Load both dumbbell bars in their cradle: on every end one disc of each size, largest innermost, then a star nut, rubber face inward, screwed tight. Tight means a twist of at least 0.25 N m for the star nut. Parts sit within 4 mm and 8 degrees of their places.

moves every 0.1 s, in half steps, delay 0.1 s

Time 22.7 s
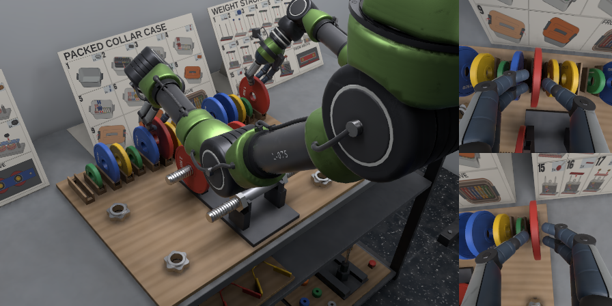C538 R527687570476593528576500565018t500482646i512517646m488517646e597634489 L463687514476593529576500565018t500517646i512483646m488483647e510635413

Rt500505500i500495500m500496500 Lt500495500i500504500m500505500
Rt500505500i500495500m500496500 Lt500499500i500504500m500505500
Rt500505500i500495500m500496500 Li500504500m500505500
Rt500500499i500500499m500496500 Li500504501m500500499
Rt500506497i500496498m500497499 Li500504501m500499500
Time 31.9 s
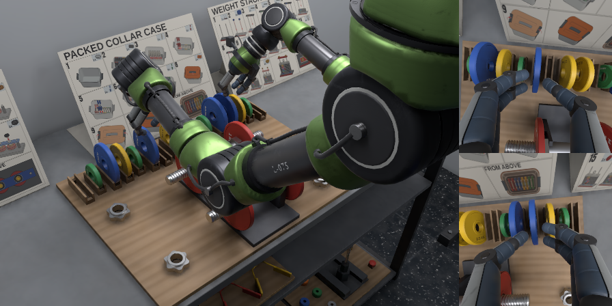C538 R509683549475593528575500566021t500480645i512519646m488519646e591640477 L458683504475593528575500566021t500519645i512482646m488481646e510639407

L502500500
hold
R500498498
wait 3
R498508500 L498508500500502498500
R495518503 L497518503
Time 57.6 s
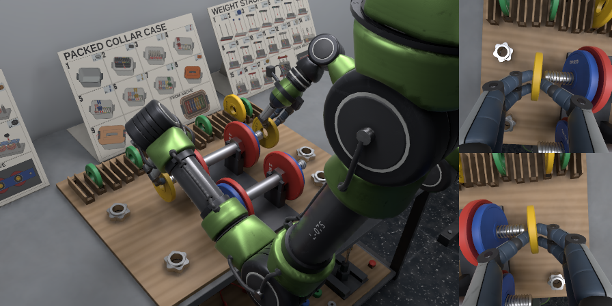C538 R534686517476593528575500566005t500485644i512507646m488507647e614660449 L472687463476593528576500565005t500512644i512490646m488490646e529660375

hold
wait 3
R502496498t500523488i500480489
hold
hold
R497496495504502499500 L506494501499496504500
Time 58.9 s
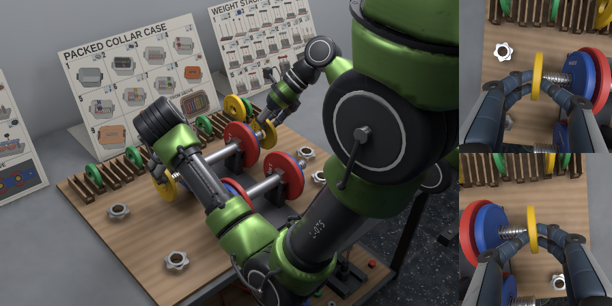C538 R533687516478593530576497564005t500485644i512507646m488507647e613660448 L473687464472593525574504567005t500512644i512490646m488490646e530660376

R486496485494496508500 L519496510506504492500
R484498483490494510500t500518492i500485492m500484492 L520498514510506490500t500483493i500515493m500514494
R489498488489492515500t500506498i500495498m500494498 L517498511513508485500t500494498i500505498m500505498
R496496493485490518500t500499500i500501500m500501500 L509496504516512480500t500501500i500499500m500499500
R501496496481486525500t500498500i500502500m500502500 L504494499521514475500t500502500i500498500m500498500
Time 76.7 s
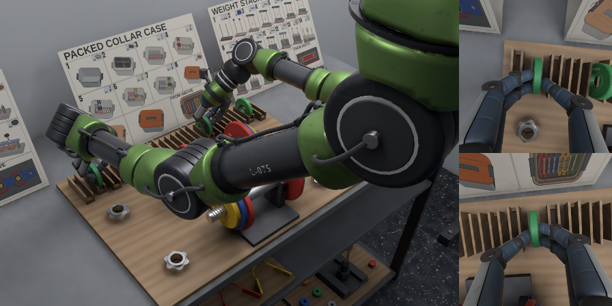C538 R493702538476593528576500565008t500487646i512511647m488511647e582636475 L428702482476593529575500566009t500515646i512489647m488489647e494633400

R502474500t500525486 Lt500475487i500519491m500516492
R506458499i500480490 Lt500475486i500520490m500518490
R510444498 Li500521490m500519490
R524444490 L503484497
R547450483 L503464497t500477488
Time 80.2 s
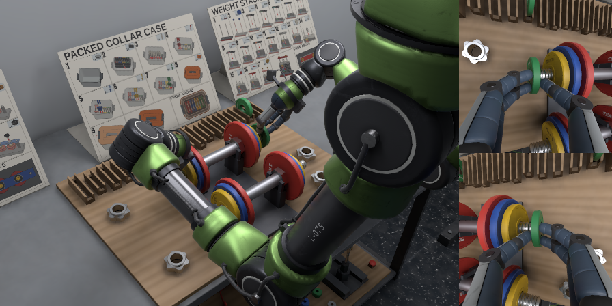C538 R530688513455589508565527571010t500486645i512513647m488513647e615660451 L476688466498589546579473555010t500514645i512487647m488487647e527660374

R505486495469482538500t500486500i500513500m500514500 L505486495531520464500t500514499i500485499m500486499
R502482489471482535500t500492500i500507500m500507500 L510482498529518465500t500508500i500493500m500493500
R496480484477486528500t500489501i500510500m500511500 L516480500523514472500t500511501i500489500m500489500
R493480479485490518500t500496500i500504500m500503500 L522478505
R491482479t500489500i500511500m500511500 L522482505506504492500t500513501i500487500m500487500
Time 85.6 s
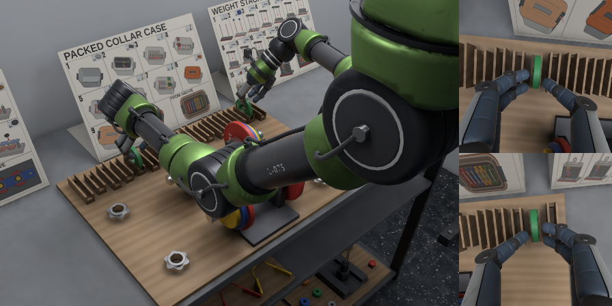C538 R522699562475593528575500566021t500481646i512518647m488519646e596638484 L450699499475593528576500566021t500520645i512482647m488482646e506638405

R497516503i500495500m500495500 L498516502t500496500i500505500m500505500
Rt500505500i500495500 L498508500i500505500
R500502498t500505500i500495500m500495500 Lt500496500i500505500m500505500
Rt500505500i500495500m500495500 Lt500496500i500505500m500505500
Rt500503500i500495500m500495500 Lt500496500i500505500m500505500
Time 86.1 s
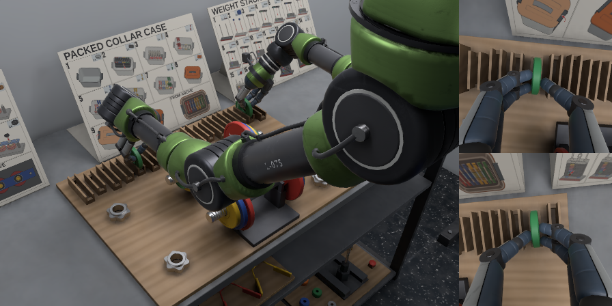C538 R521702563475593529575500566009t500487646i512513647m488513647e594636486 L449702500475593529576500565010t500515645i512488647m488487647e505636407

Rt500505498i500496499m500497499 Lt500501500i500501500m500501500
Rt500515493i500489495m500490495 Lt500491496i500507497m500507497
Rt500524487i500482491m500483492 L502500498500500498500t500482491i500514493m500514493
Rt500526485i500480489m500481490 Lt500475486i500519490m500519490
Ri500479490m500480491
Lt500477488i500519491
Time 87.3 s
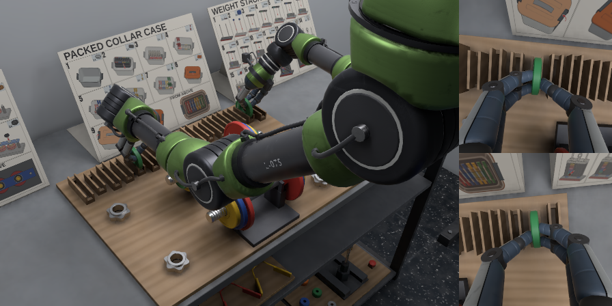C538 R521702563475593529575500566005t500490645i512511647m488511646e594636486 L449702500476593528576500566005t500512644i512490646m488490646e505636407

hold
hold
R501474496 L503476497
R503452493 L505454495
R510432481 L510434481
R520424461t500523487i500479489m500480490 L518424461
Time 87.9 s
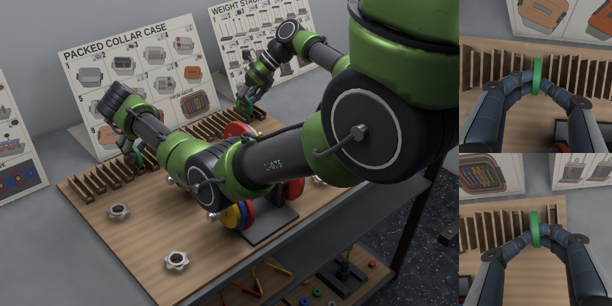C538 R521698562476593529576500566005t500490645i512511647m488512646e595636485 L450699500476593528576500566005t500512644i512490646m488490646e505637406

R537436426 L533432427
R553452396 L547448397498500502500
R562472375 L558466376
R569482368 L564478367
R570490363 L569486368498500502500
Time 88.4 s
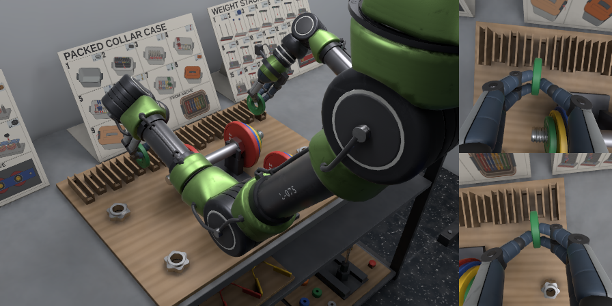C538 R530688546475592529575500566005t500490645i512511647m488511646e603649472 L458688484475593528576500565005t500512644i512490646m488490646e514648394

R570496363 L573492369
R568498364 L580496373
R568500364 L585498376
R568500364 L590500379
R568502364 L595504382500500498500
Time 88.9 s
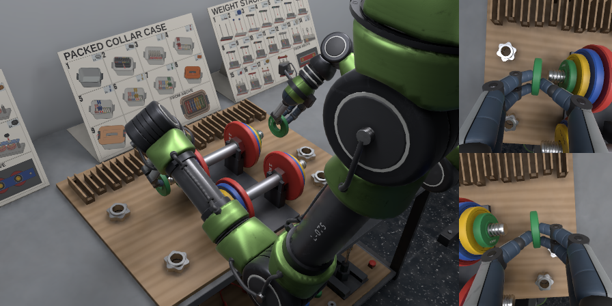C538 R542687522475592529576500566005t500490645i512511647m488511646e617661449 L471686461474592528576501565005t500512644i512490646m488490646e530660374

R566502364 L599506385
R562504367 L601510393
R553506381 L593510412500498498500
R542506403 L577508432502498498500t500479489i500520489
R527504439 L550506458
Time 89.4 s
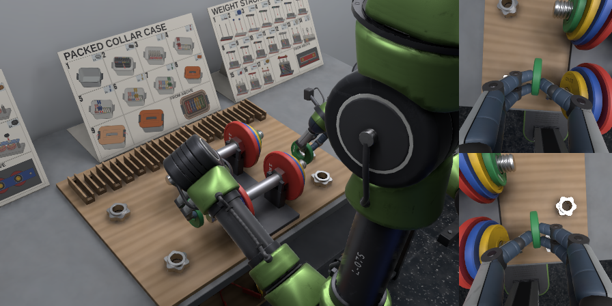C538 R556688493475592529576500566005t500490645i512511647m488511646e632664426 L492688438475593528576501566005t500512644i512490646m488490646e549664354

R513500468
hold
hold
hold
hold
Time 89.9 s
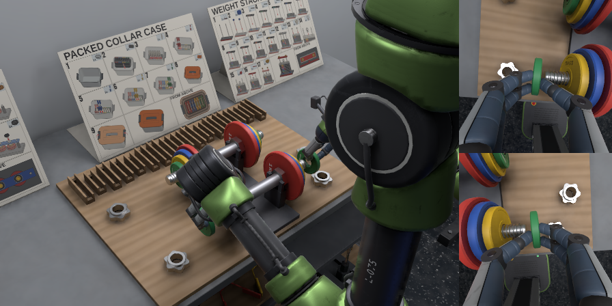C538 R558689488475593529576500566005t500490645i512511647m488511646e638663420 L497689434475593528575500566005t500512644i512490646m488490646e555663348

hold
hold
R502500500
hold
hold
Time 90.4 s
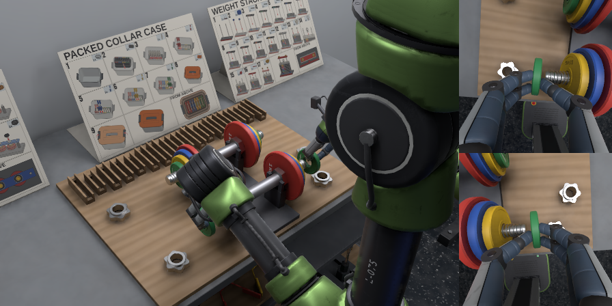C538 R558689488475593529575500566005t500490645i512511647m488511646e638663420 L497689434476593528575500566005t500512644i512490646m488490646e555663348

hold
R502498498
Rt500522488i500478489m500479490
hold
R499498496502502498500 L502496500498500502500
R493496495503504495500 L505496505497498505500
R488494492505504495500 L508496508495496505500
R487494489 L510498510
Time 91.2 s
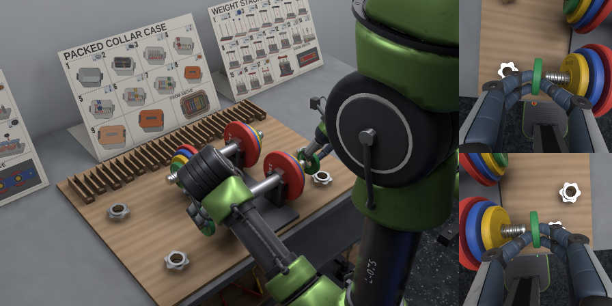C538 R558689488477593529576499565005t500490645i512511647m488511646e638663420 L497689434475593528575501566005t500512644i512490646m488490646e555663348

R487496487502500500500 L512498510500500502500
R489498486497498503500 L514498509503502497500
R489498488494496508500 L514498507506504492500
R492498492490494512500 L512498506511506487500
R496500493484490520500t500512495i500488495m500489495 L507498503516510482500t500489496i500510496m500510496
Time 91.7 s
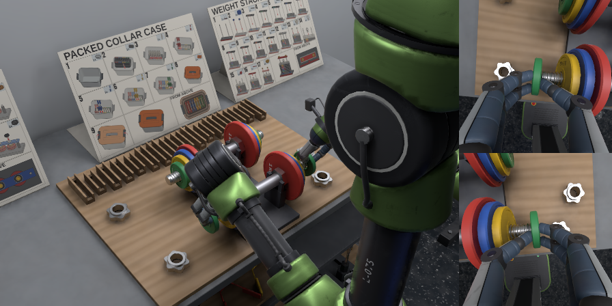C538 R555689486477593529576498565005t500490645i512511647m488511646e638663421 L499689437475593527575501566005t500512644i512490646m488490646e554663348

R501498496479486527500t500499500i500499500m500499500 L504498499523514474500t500501500i500501500m500501500
R505494497474482532500t500499500i500501500m500501500 L503496495526518470500t500501500i500499500m500499500
R505492497471482535500t500498500i500503500m500503500 L503492493529520467500t500502500i500497500m500497500
R505490497469480536500t500501499i500501499m500501499 L503492493529520467500t500499499i500500499m500500499
R506492499469480536500t500500499i500501499m500501499 L503490493531518464500t500500499i500499499m500499499
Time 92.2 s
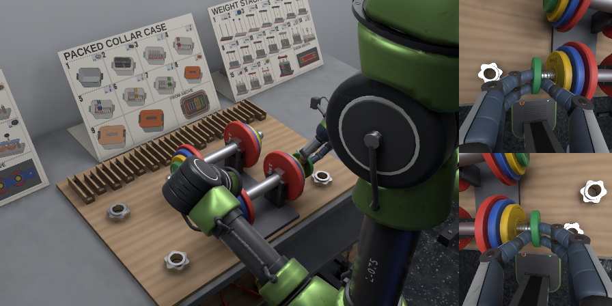C538 R555689484459590513568521570010t500486645i512513647m488514647e636663420 L500689437494590543579479557010t500515645i512488647m488488647e554663350

R505490497471480535500t500493500i500508500m500507500 L505488495529518465500t500508500i500491500m500491500
R503486493471482535500t500482500i500516500m500516500 L508484498531518464500t500517501i500482500m500482500
R499482486474484530500t500490500i500509499m500509500 L513482501526516470500t500511501i500489500m500490500
R494480481482490520500t500488500i500511500m500512500 L519480504518512480500t500513501i500487500m500488500
R491482479490494510500t500496500i500504500m500504500 L522480507510506490500t500506500i500495500m500495500
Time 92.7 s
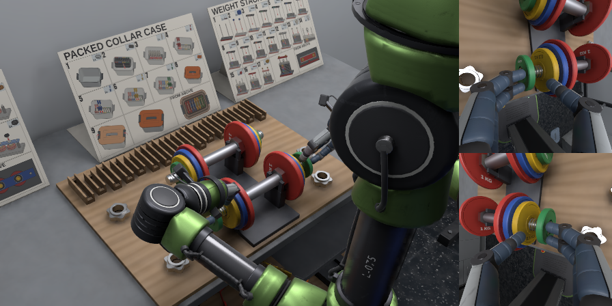C538 R554686483438578488550550571034t500474645i512525647m488525646e633664424 L502686437520578560577449540036t500527645i512475646m488475646e551664354

R492484481t500488500i500511500m500511500 L522482507t500513500i500488500m500487500
R487488480t500484500i500517499m500515500 L523488509t500514500i500486500m500484500
R481492478i500518499 L526492515t500511500i500485500m500487500
R473496473i500511500 L530496522i500488500m500493500
R469498472t500497500i500502500m500503500 L532498526i500492499
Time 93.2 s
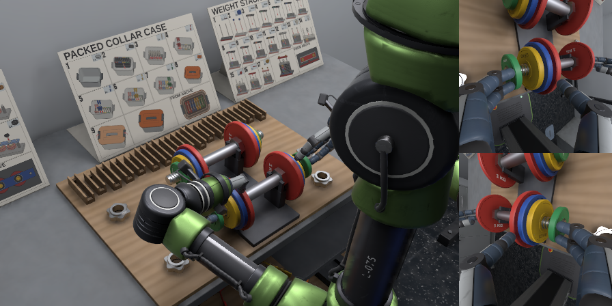C538 R552683479435574483546556569067t500458645i512543646m488541647e633664423 L506683439525574562575444535068t500543645i512458647m488458647e551664353

R472500474m500501500 L532500526
R474500477i500497500 L527500521i500502500
R482500482 L522500514i500504500
L512498508i500505501
R496498493m500499500
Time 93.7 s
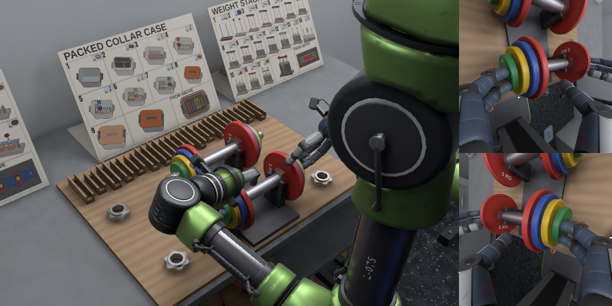C538 R546683474435574483546555569073t500455645i512545646m488545646e634664422 L512683444525574562575445536074t500545645i512453646m488455646e553664352

hold
Ri500496501m500496501 Li500505500m500504500
Ri500495501 Li500506500m500505500
R502498498i500494501m500495501 L502498500i500507500
R514490509i500493500m500494500 L493490487i500507500m500506500
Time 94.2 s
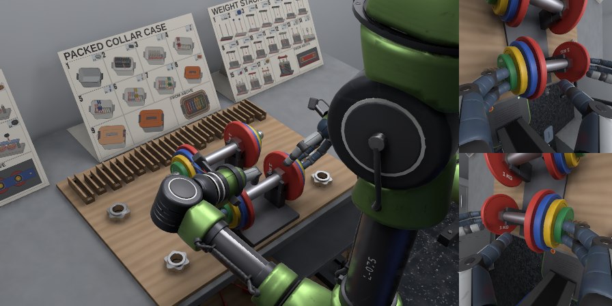C538 R546683474436575484546555570075t500455645i512548646m488547647e634664422 L512683444525574562575445536075t500545645i512453646m488453646e553664352

R527482521504498501500t500505500i500498500m500499500 L482482475501502506500t500496500i500502500m500502500
R535478527523496501500i500501500m500501500 L478480468505506523500t500495500i500499500m500500501
R537482527546490502500t500505500 L478484466511512547500t500495500
R535488527570482503500t500501500i500499500m500499500 L480492466514520571500t500495500m500498500
R536492531591474504500t500506500i500493500m500493500 L480498466518528588500t500497500i500504500m500504500
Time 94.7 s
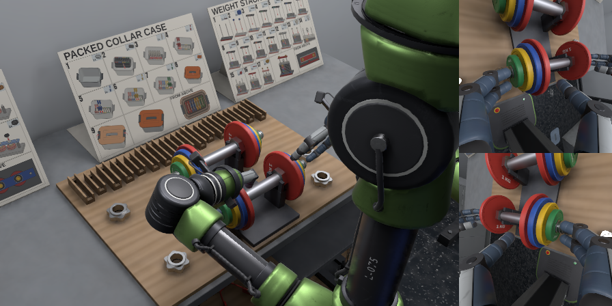C538 R550680478435575490544548576070t500459645i512546647m488546647e634664422 L509680441519575563581452533069t500541645i512454647m488455647e554664351

R535498535601466502500t500503500i500497500m500497500 L478504466518538598500t500489499i500512500m500511499
R531504538605458501500i500495500m500495500 L477508468516546601500t500498500i500505500m500505500
R527510539604450497500i500495500m500495500 L475512473512552600500i500505500m500505500
R524514542601444494500 L476518475510558598500i500503500m500503500
R519518541598438490500t500503500i500498500m500498500 L475520479507562595500m500503500
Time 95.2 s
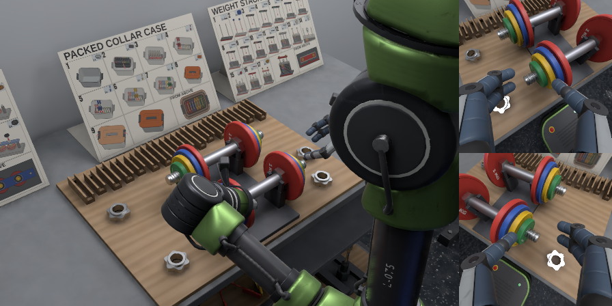C538 R557680486431568524522489597060t500463645i512540647m488540647e637663416 L504681434488569571599511506057t500535645i512461647m488461647e561662346

R517522541593434485500t500513498i500492499m500492499 L475524481502568592500t500501500
R514524542590428482500t500499500i500498500m500498500 L474524483497572589500
R512526544585424477500t500497500 L472526484493576586500
R508528545580420472500t500493501 L470526486488580583500
R508528545577418466500 L471526488483584578500
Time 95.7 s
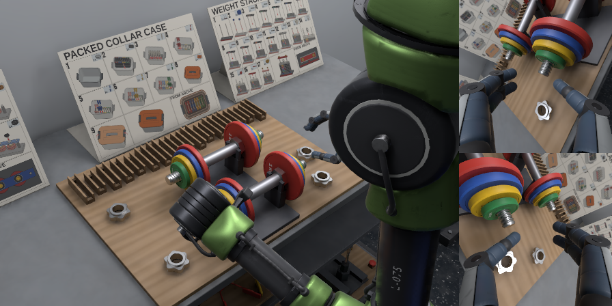C538 R559684494423556531483436575049t500468645i512534646m488535647e637663416 L498685431482558580572563470056t500537645i512464647m488464647e564662344

R506528546571416461500 L471526488475586573500
R504528544566414456500 L471526488471586570500
R504528544559412452500 L471524490463588566500
R502528545554412447500 L471524490458588561500
R502526545548412442500 L472524492451588556500
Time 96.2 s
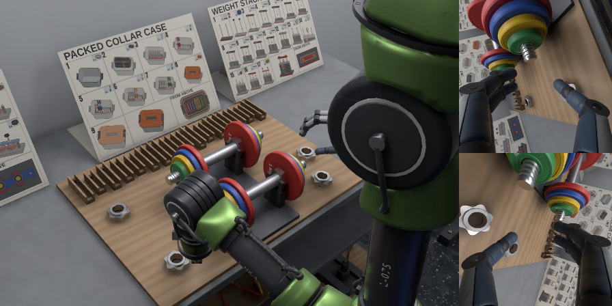C538 R560691504425564513436424505055t500463645i512535647m488536647e632664425 L492691429500565576496576435056t500537645i512464647m488464647e559663347

R500526545543414437500 L472524492446586553500
R500526545538416430500 L472524494441586548500
R497526544533418427500 L474524495436582543500
R497526542526422424500 L475524497431578538500
R497524540520430426500 L477522497432570534500
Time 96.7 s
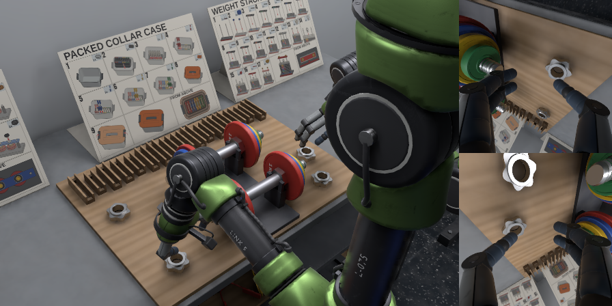C538 R561697513451587499426458448055t500463645i512535647m488536647e623663438 L487697427509588547438542434056t500537645i512464647m488464647e550664354

R497520533516444435500 L481518498441556528500
R497514523511458448500 L487512497453542519500
R499506513507474468500 L493506497470526513500
hold
hold
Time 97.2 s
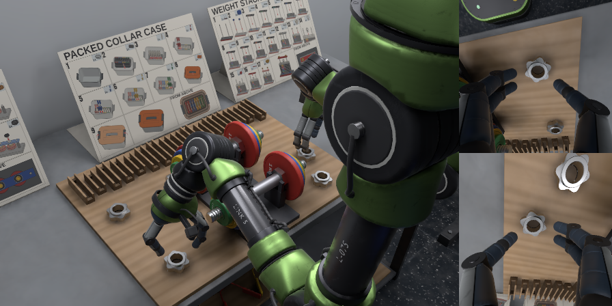C538 R561702520497600499447498415055t500463645i512535647m488536647e614661445 L482701425501600502409502459056t500537645i512464647m488464647e544664361

hold
R502500500
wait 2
L500500500
R502500500 L500502500
hold
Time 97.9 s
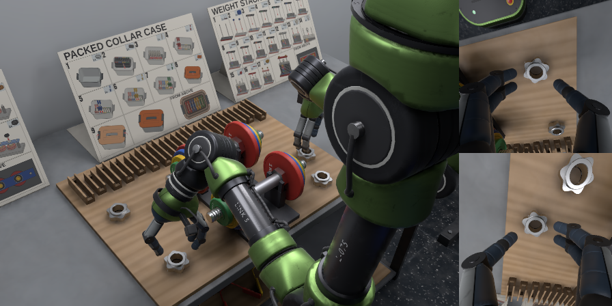C538 R561702520500600500449500414055t500463645i512535647m488536647e613661446 L482702425500600500408500461056t500537645i512464647m488464647e544664361

hold
hold
R500516498500494500500 L501516496500504500500
R500532498500490500500 L501532494500506500500
R502546498500490500500 L503548493
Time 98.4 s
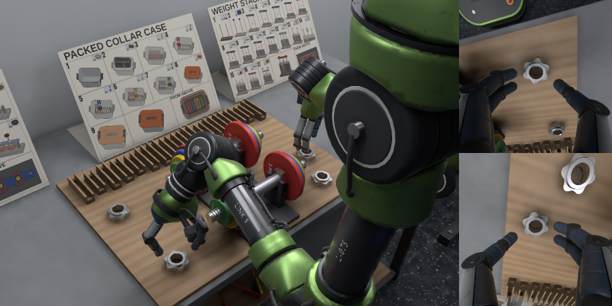C538 R561703520500600500450500414055t500463645i512535647m488536647e613661445 L482703425500600500408500462056t500537645i512464647m488464647e544664361

R502548498 L503550495
R502540498 L502542498
R502532498t500504500i500496500m500496500 L502532500t500496500i500504500m500504500
R500520498t500505500i500495500m500495500 L502520500t500495500i500505500m500505500
R502512498t500505500i500495500m500495500 L502512500i500505500m500505500
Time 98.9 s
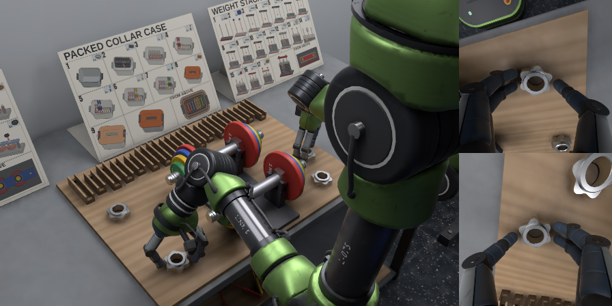C538 R561712520500600500453500412053t500465646i512534647m488534647e615661444 L482712425500600500407500464053t500535645i512465647m488466647e545664359

Rt500505500i500495500m500495500 Lt500495500i500505500m500505500
R502502500t500505500i500500499m500500499 Lt500495500i500501500m500499500
Rt500505500i500501500m500501500 L500500498t500495500i500499500m500499500
Rt500505499i500495499m500495499 Lt500500501i500501500m500501500
Rt500514495i500485497m500485497 Lt500491497i500509498m500509498
Rt500523491i500478494m500477494 Lt500481494i500518496m500517496
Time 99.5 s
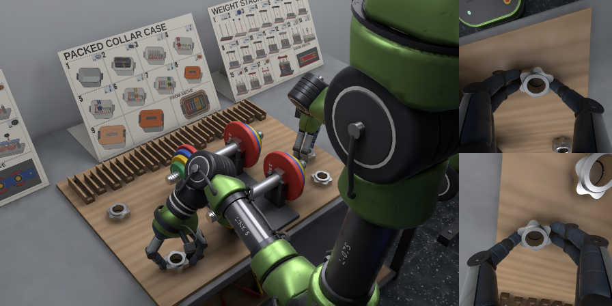C538 R561713520500600500453500412043t500471645i512532646m488532647e615661444 L482713425500600500407500464045t500530646i512468647m488467647e545664359

R500488498t500525491i500477494m500477494 L502490500t500474490i500523494m500522494
R496470499t500525491i500477494m500477494 L502472500
R492458500491496506500t500524491 L502460502502498491500t500475490i500522493m500521494
R486458503474492512500 L505458505507496476500t500476491i500522494
R480466504458486522500 L506464507513492456500
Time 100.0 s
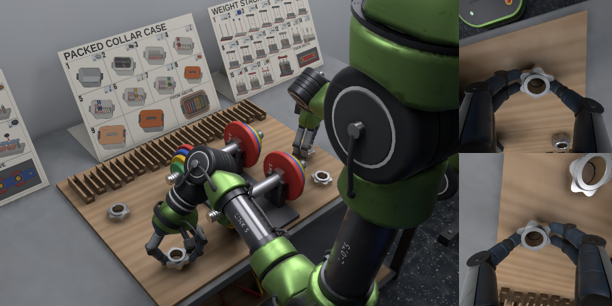C538 R560709520499600498454497411040t500473644i512529646m488529647e614661445 L482709425502600501407502463039t500526644i512470646m488470646e545664360

R471472507443480531500 L506470509520490442500
R464474506438478543500 L508472510526488433500
R462474504437478549500 L511474512529488428500
R462474504439482557500 L513476511533488427500
R460476503442486560500 L515478511538488430500
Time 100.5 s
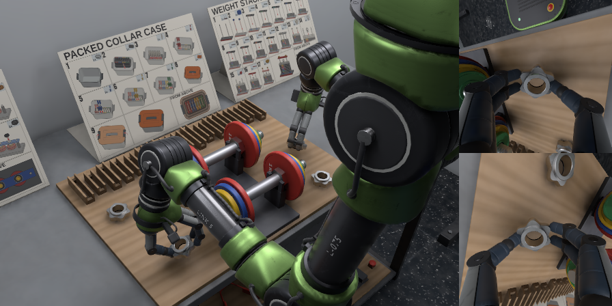C538 R553704520478588459471454416040t500473644i512529646m488529647e610657457 L485704428542589517420545460039t500526644i512471646m488470646e538663366

R460478503447490565500 L515480511540486432500
R457480501452494570500 L517480511545486435500
R457482501457500573500 L517482511547484436500
R457484499462506576500 L519484512552484439500
R457484499466512577500 L520484514553482443500
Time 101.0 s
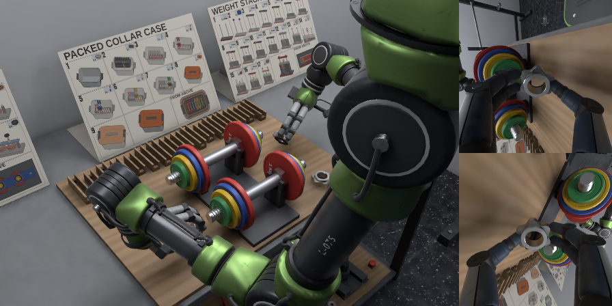C538 R544699520449551430506422438040t500473644i512529646m488529647e610652469 L489699431573553544454585474039t500527644i512471646m488470646e530662367

R456486497470518578500 L522486514556482447500
R461486499477522573500 L521486512553482453500
R467490497483522561500 L517488511547484461500
R477492497487518544500 L512490506535486474500
R487496497493512524500 L507494503
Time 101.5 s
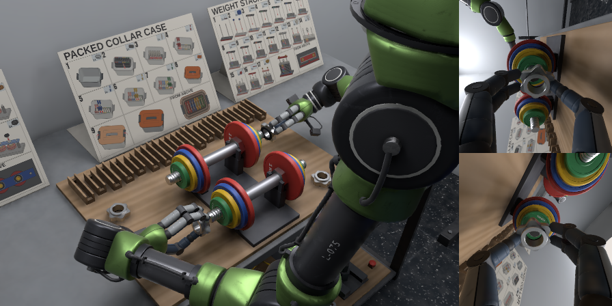C538 R535696520427507432539423450040t500473644i512529646m488529647e613651473 L493696435577507563487599505039t500527644i512471646m488471646e530662364

hold
hold
hold
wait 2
R501498496
R501496496
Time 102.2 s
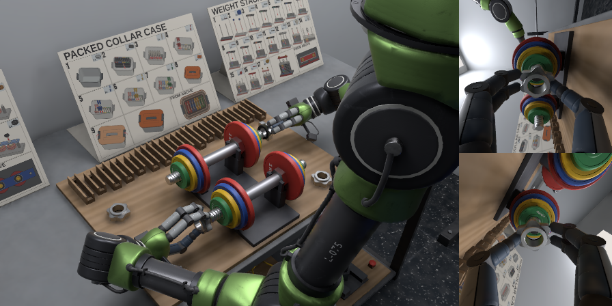C538 R534695520424500435543425450040t500473644i512529646m488529647e613652472 L493695435575500566491599511039t500527644i512471646m488471646e531662363

hold
hold
hold
R499500494497500503500 L507498503502502498500
R498502492495500505500 L511500504502504498500
R493502489 L514500507
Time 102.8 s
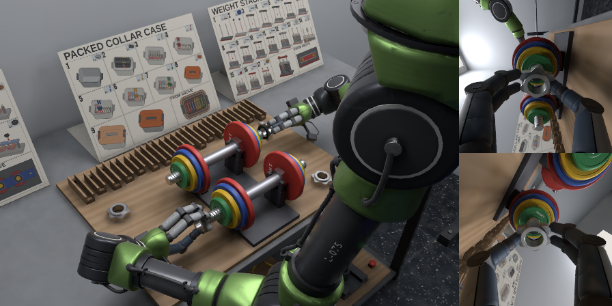C538 R534695520424500435543425450040t500473644i512529646m488529647e613652472 L493695435575500566491599510039t500527644i512471646m488471646e531662363

R491500488 L514498509
R489498486 L514498509
R491496488498500500500 L514498509502500502500
R494498491488500490500 L512498506512500510500
R497498495475500481500 L507498503525500521500
